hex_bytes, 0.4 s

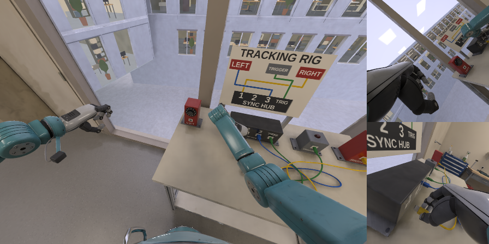R 275 542 422, 13 95 27, 94 -3 -34, 11, tips 15 34 124, 24 60 125, 6 60 125. L -291 353 347, 24 82 52, -50 56 -66, 16, tips 17 -25 107, 17 -68 108, 6 -43 74. Base. Head 0 46. Camera 606, 0 72 69, 100 0 0

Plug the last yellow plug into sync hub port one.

81C80880A8097EE804FFF800800800800800800800800800800800800800800800D4B800800800800800800800800800800800800800800
